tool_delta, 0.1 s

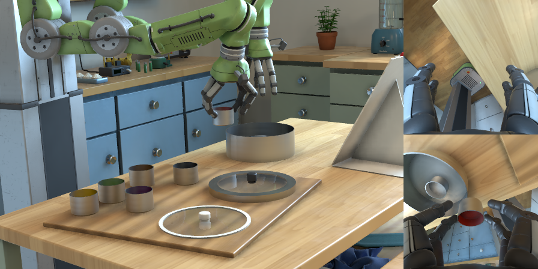R 45 320 1677, -13 95 27, -92 -2 -38, 60, tips 18 -38 139, 18 38 139, -18 34 148, -18 -34 148. L 160 319 2019, 0 100 0, 27 1 -96, 126, tips 18 74 147, 18 -74 147, -18 -74 147, -18 74 147. Base. Camera 446, -1 22 98, 100 5 0

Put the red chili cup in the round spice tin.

R480457501499501490501i500500500m500491499r500509499 L500500500500500500500 B500500500
